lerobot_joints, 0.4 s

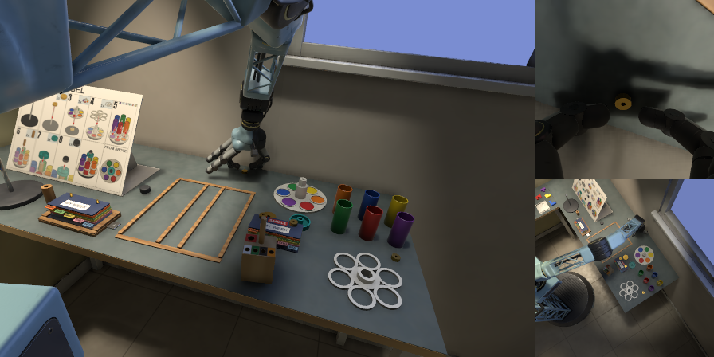R joints 32 72 34 67 -37 39 -98, 938 -187 822, 23 8 -97, -22 97 3, 31, tips 0 -29 158, 30 125 157, 0 26 160, -30 123 158. Torso joints 580. Camera 55 -239 1268, 88 -4 -48, 1 -100 9
{"j1.pos": 31.9, "j2.pos": 71.8, "j3.pos": 33.8, "j4.pos": 66.7, "j5.pos": -36.9, "j6.pos": 39.0, "j7.pos": -97.8, "grip.pos": 20, "thumb_x.pos": 0.0, "thumb_y.pos": -28.8, "thumb_z.pos": 158.3, "index_x.pos": 30.3, "index_y.pos": 124.9, "index_z.pos": 156.8, "middle_x.pos": 0.0, "middle_y.pos": 25.7, "middle_z.pos": 160.1, "ring_x.pos": -30.3, "ring_y.pos": 123.3, "ring_z.pos": 158.3, "t1.pos": 579.5}

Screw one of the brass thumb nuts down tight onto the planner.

{"j1.pos": 31.5, "j2.pos": 73.3, "j3.pos": 33.3, "j4.pos": 66.0, "j5.pos": -37.2, "j6.pos": 38.0, "j7.pos": -97.8, "grip.pos": 21, "thumb_x.pos": 0.0, "thumb_y.pos": -28.5, "thumb_z.pos": 158.1, "index_x.pos": 30.3, "index_y.pos": 124.8, "index_z.pos": 156.0, "middle_x.pos": 0.0, "middle_y.pos": 26.0, "middle_z.pos": 160.3, "ring_x.pos": -30.3, "ring_y.pos": 125.5, "ring_z.pos": 156.7, "t1.pos": 579.5}
